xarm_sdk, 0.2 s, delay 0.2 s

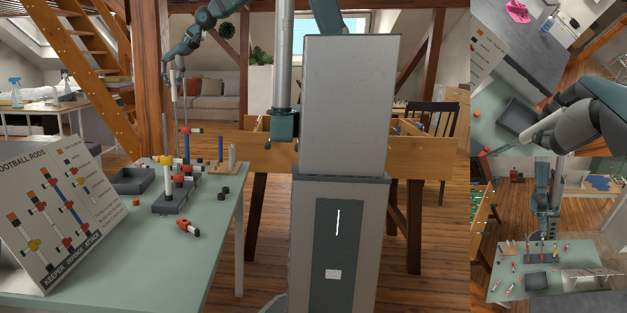R 68 539 408, 0 0 -100, 5 100 0, 11, tips 16 33 124, 22 60 126, 4 58 125. Base. Camera -1102 175 504, 95 13 -28, 13 -99 0
arm.set_servo_cartesian([67.9, 538.9, 407.8, 179.9, -0.2, 177.3])
arm.set_gripper_position(98)
arm.move_thumb(15.7, 32.8, 124.4)
arm.move_index(21.7, 60.2, 125.6)
arm.move_middle(3.8, 57.6, 124.9)
base.move(0.0, 0.0, 0.0)

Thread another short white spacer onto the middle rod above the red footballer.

arm.set_servo_cartesian([67.9, 538.4, 403.1, 179.9, -0.2, 177.3])
arm.set_gripper_position(0)
arm.move_thumb(16.8, 45.0, 120.9)
arm.move_index(21.0, 52.0, 123.1)
arm.move_middle(4.2, 53.5, 122.9)
